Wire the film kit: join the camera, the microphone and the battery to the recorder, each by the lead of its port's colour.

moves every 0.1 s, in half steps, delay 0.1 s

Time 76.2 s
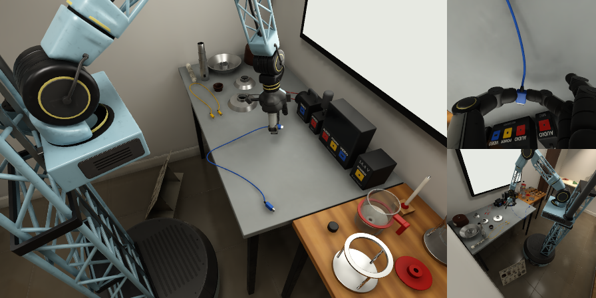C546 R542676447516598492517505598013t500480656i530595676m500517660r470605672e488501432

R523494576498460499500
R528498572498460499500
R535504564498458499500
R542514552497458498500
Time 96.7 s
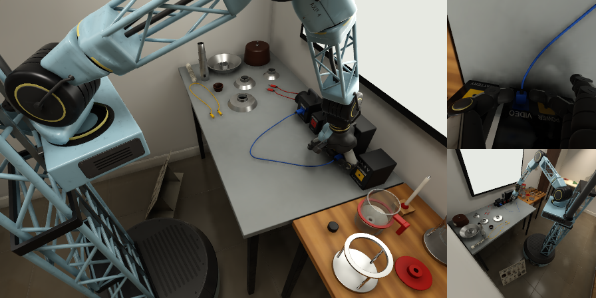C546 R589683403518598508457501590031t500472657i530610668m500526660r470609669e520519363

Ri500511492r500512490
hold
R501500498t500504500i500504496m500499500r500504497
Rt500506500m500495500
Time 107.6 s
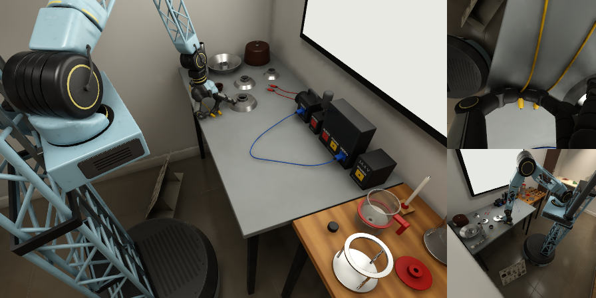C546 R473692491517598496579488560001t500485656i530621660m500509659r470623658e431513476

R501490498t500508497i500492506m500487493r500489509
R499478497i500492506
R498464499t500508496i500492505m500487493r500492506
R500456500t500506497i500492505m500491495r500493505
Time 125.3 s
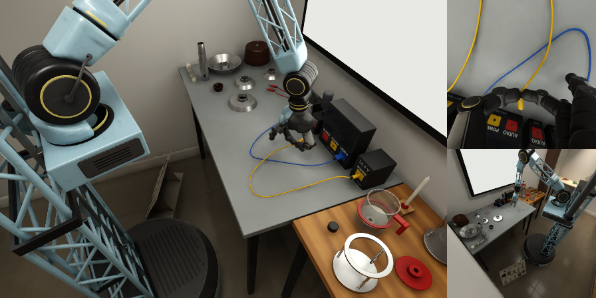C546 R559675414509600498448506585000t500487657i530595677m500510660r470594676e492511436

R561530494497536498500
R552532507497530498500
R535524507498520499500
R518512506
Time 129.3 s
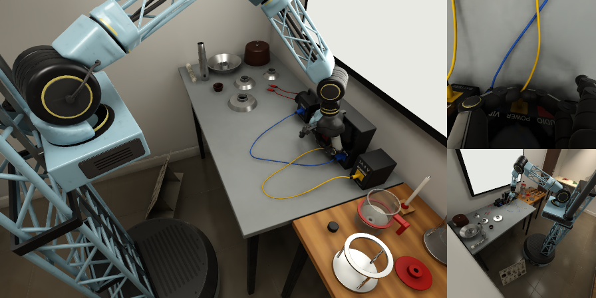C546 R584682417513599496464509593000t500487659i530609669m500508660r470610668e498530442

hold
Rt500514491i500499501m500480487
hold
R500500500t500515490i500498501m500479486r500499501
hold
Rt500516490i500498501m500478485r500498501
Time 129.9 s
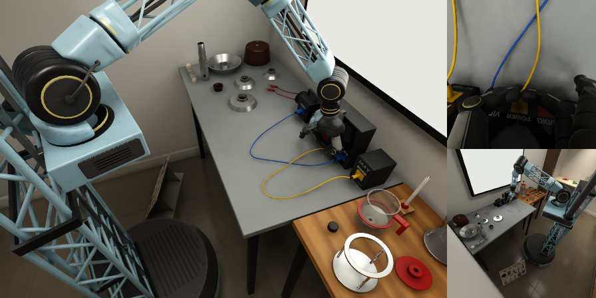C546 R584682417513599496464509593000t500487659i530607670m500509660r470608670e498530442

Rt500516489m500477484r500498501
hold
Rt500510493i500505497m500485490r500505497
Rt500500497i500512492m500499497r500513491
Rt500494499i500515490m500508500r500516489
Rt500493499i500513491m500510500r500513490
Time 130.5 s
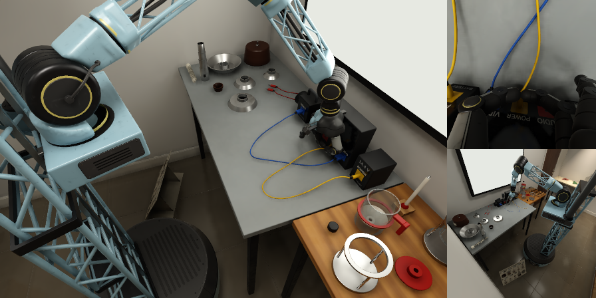C546 R584683417513599496464509593000t500486658i530613666m500509659r470614666e498530442

Rt500493500i500508493m500510501r500508493
Rm500506501
Ri500503497m500501500r500505496
R497496498m500499500r500505496
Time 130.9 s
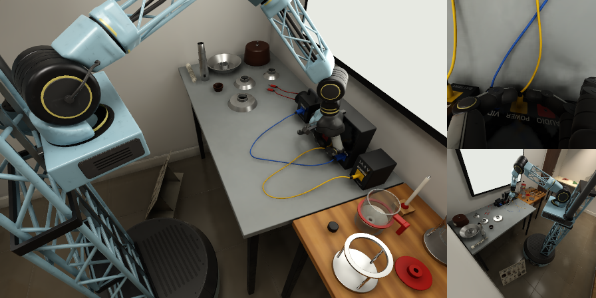C546 R584682418513599496464509593016t500480657i530620661m500519660r470620661e498530442

R485486494
R470470492t500498501m500500501r500501499
R456448493500496500500t500500501i500505496m500501500
R446438501500490500500
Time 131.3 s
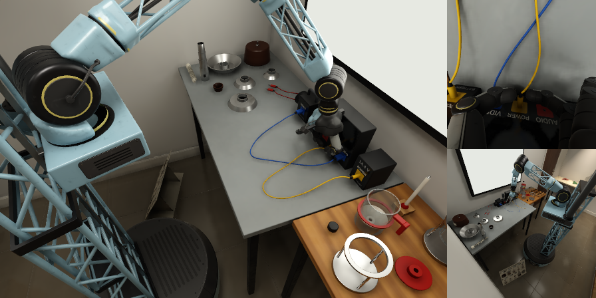C546 R581678416514599496464509593017t500478658i530621660m500518660r470624658e495523442

R446444522502478501500t500501500i500503497
R447460544501468503500
R452472555501462503500e469450494
R453476561501460503500
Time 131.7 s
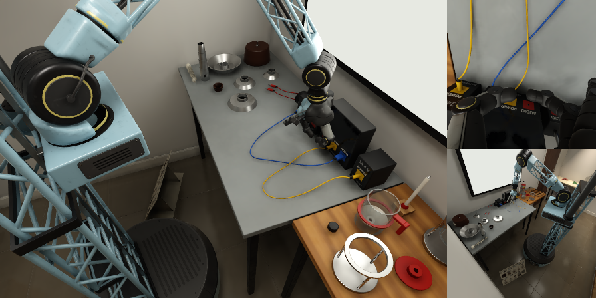C546 R569668423513599499445508583017t500479658i530625657m500519660r470623658e487510441

R455474557502460504500
R456476556502460504500
R457476558501460503500
R457476558501460503500
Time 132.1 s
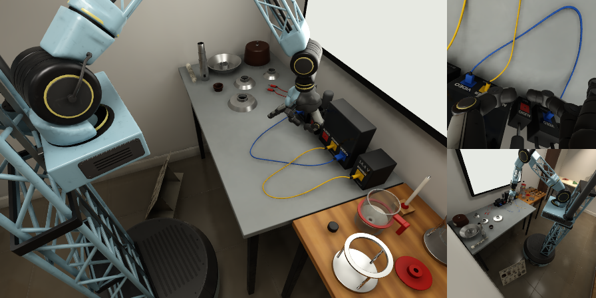C546 R561663433512599504427506568017t500479658i530625657m500519660r470623658e481502440

R458480561502462504500
R466484559502462504500e485478494
R474490561501462503500e489488498
R481496565501460503500e493496505
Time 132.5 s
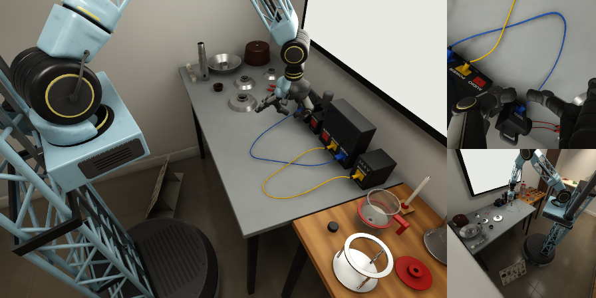C546 R553660446508599507411504545017t500479658i530625657m500519660r470623658e477497440

R488504569501460503500
R494510570501460503500
R499514573501462503500
R504518574501462503500
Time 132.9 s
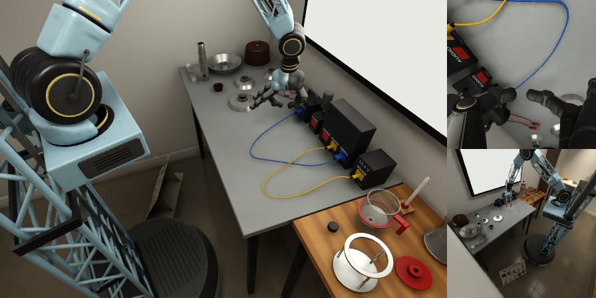C546 R550661462504600509401502515017t500479658i530625657m500519660r470623658e477501443

R506518573501462503500
R506518573502462501500
R504518574502460501500
R504518576502460501500
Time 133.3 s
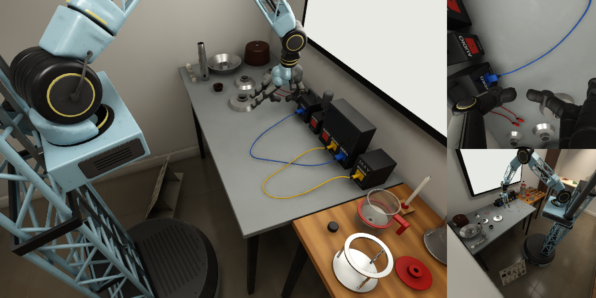C546 R551664475500600509400501491017t500479658i530625657m500519660r470623658e479508448

R505520575501462503500e502548533
R505518575499462502500e497550537
R504518574499462502500e500550532
R506518575499460502500e496554535
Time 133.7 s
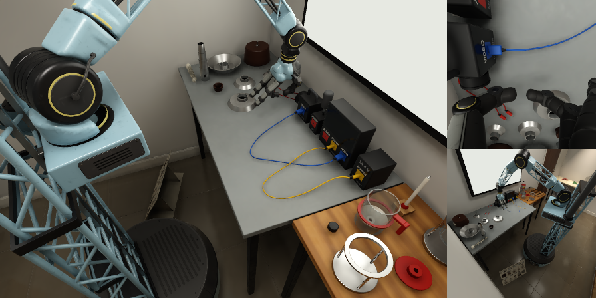C546 R552669492495600507408498461017t500479658i530625657m500519660r470623658e479518455

R506520573501460503500e492560537
R504520576500462500500e493560535
R506518575500462500500e490566538
R505518575500462500500e492568534
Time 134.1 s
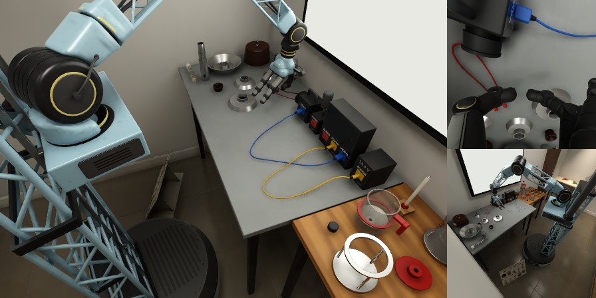C546 R553672505492600505420497440017t500479658i530625657m500519660r470623658e477531462

R506520573499462502500e495574529
R506520575500462500500e497578529
R506518573500460500500e501580522
R505518575500460500500e500588521
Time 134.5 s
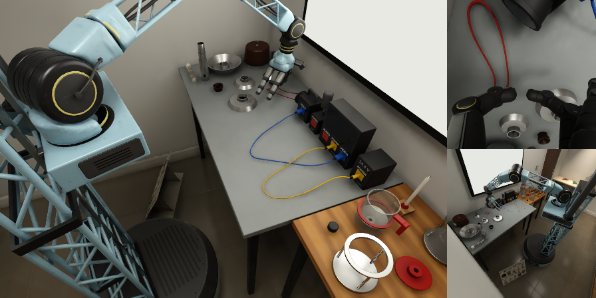C546 R554676520490599501440495420017t500479658i530625657m500519660r470623658e477547468

R508518574500462500500e505598515
R506518573500464500500
R506516561500470500500
R508512551500474500500
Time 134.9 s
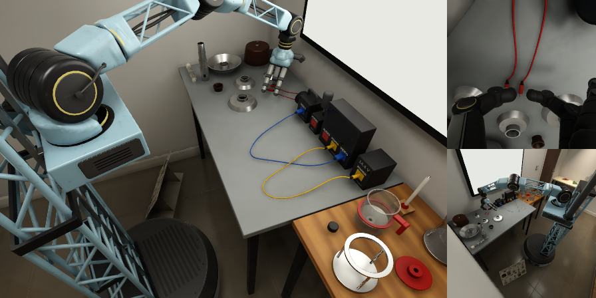C546 R554680535490599497463493407017t500479658i530625657m500519660r470623658e479568469

R503508534500482500500e518576485
Re506538494
R500500504
hold
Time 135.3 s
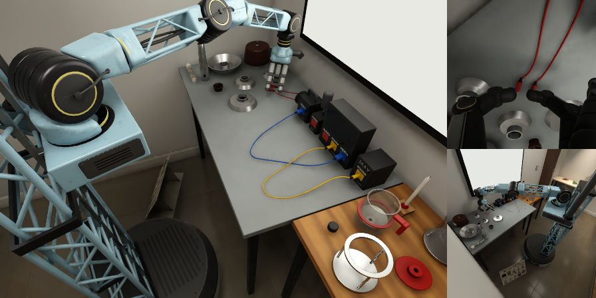C546 R554681541490599495474493404017t500479658i530625657m500519660r470623658e482578467

hold
hold
R504520498503502499500
R507540495503504499500
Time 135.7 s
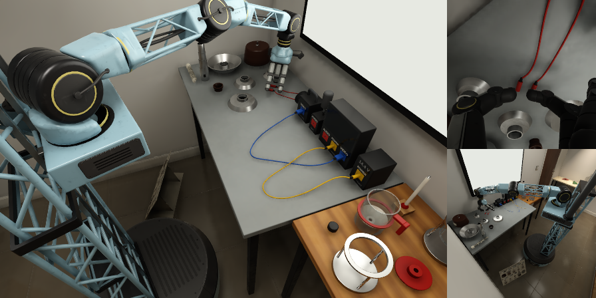C546 R555682541490599496473494404017t500479658i530625657m500519660r470623658e482578467

R508552493503504499500
R506544497503504499500
R502534497
R501526498
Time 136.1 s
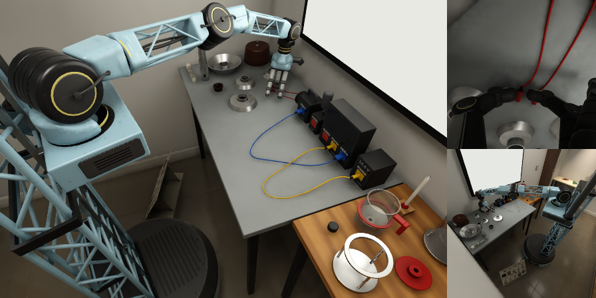C546 R556691540490599498471495405017t500479658i530625657m500519660r470623658e484586465

R500514500
hold
Rt500499501
Rt500501501m500499501
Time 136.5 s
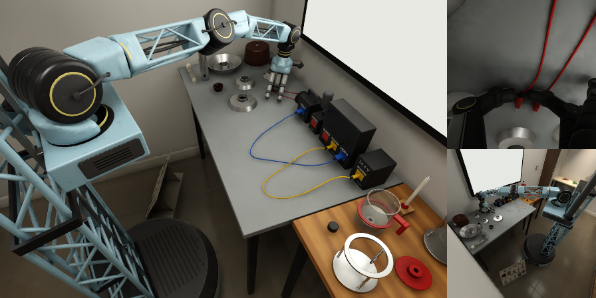C546 R556693540490600498471495405016t500480657i530625657m500519660r470623658e484587464

Rt500504501m500496501
hold
Rt500504501m500495500
Rt500503501m500495500
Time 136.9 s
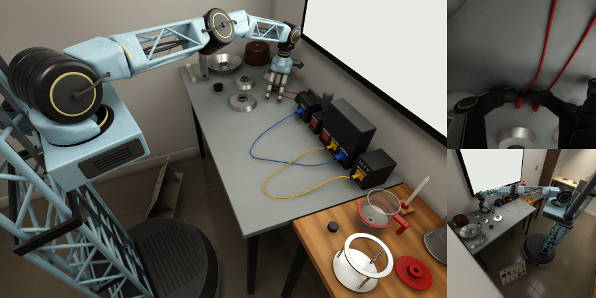C546 R556693540490600498471495405010t500483657i530625657m500516660r470623658e484587464

Rt500503501m500495500
Rt500503500m500495500
Rt500498500m500495500
Rm500494500
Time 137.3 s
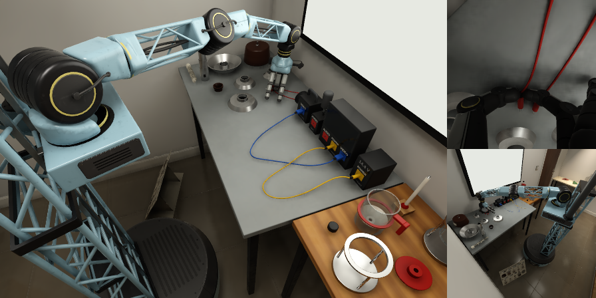C546 R556693540490600498471495405003t500485658i530625657m500511660r470623658e484587464

hold
Rt500500501m500499499
Rt500504499i500497502m500495497r500500499
R500502500i500494505r500498502
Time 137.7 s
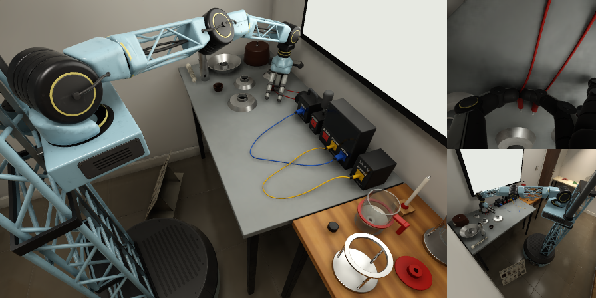C546 R556693540490600498470495405002t500483657i530625657m500509660r470623658e484587464

R498494499i500494505r500497502
R498482499r500499501
R500466500i500495504r500499500
R500456500i500495504r500501499
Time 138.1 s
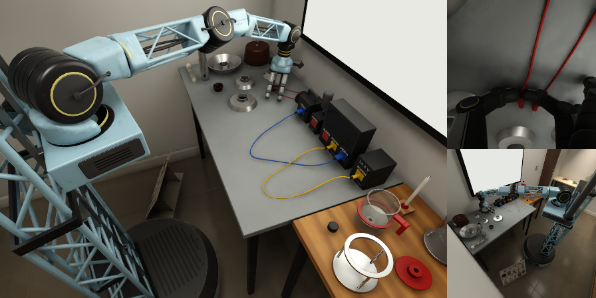C546 R556691540490600498471495405001t500484658i530619662m500509660r470618663e483583466

R500454500
R498462499r500496503
R498476499r500496503
hold
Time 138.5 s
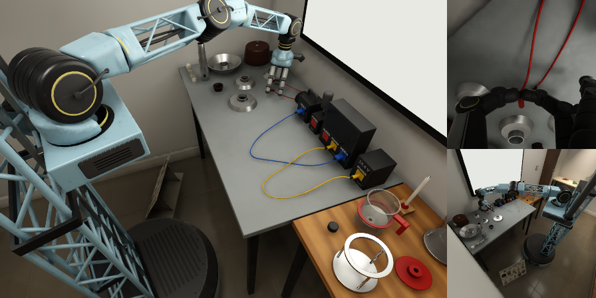C546 R556682540490600498470495405001t500484658i530614665m500508660r470616664e481575468

R500498500r500498501
hold
hold
R496488484500508500500
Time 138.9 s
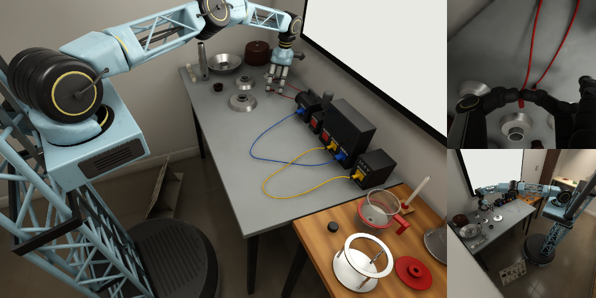C546 R556682540490600498470495405001t500484658i530614665m500508660r470614666e481575468

R489478466500516500500
R484466452502522501500
R480466442502526501500
R481462433500532500500e451408520
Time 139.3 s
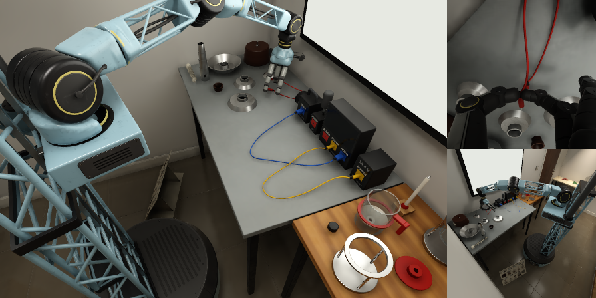C546 R554678533490599500460496409001t500484658i530614665m500508660r470614665e474557472

R477462424500534500500e449412517
R473466418499538502500e455416506
R472476412499538502500e464420498
R470486409499540502500e469426494
